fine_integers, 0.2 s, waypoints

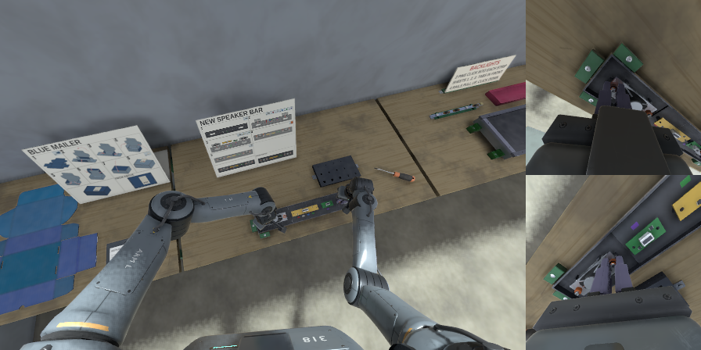R 425 -403 37, 0 0 -100, 35 94 0, 12. L 348 -20 37, 0 1 -100, 65 -76 0, 13. Base. Head -4 68. Camera 217 -4 946, 38 -3 -93, -7 -100 0
42525,-40328,3697,5547,30919,16,1249,34849,-1984,3695,-29393,-10942,-53,1252,0,0,0,-699,11854

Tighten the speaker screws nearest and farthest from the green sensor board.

42525,-40329,3697,2285,31331,16,2286,34844,-2084,3595,-28325,-13461,-46,2260,4,-8,-1,-691,11854
